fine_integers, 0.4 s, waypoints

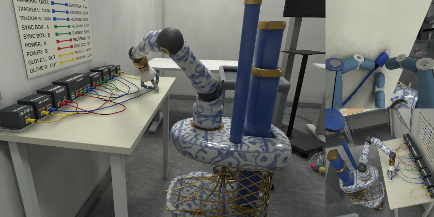R 359 -181 808, -24 -54 -81, -95 -1 30, 22, tips 0 -18 132, 17 9 133, -16 10 133. Base. Camera 74 1070 1156, 18 -92 -35, -98 -19 1
35893,-18133,80848,18764,-16934,2527,2159,0,-1825,13185,1652,947,13278,-1625,1000,13287,0,0,0

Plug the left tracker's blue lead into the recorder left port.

35807,-18228,80461,18782,-16855,2465,611,0,-1089,13323,805,445,13294,-925,522,13291,41,0,-11
